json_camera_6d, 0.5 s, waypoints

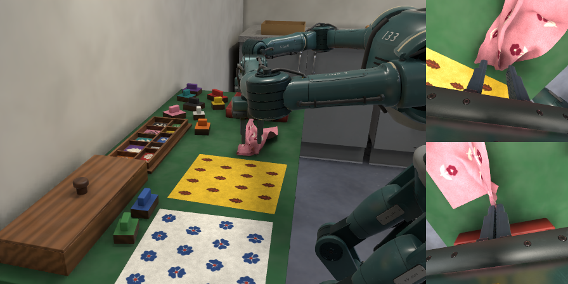R 129 -98 1338, 0 92 39, -97 -10 22, 2. L 109 -8 1141, 1 92 40, 100 -2 2, 34. Base. Camera 490, 0 -92 -40
{"right": {"position": [0.129, -0.098, 1.338], "rotation": [-0.237, 0.379, -0.894, -0.971, -0.096, 0.217], "gripper": 0.002}, "left": {"position": [0.109, -0.008, 1.141], "rotation": [-0.027, -0.397, 0.918, 1.000, -0.018, 0.022], "gripper": 0.034}, "base": [0.000, 0.000, 0.000]}

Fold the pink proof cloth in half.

{"right": {"position": [0.129, -0.098, 1.338], "rotation": [-0.238, 0.379, -0.894, -0.971, -0.096, 0.218], "gripper": 0.000}, "left": {"position": [0.110, 0.014, 1.151], "rotation": [-0.062, -0.396, 0.916, 0.998, -0.032, 0.054], "gripper": 0.034}, "base": [0.000, 0.000, 0.000]}
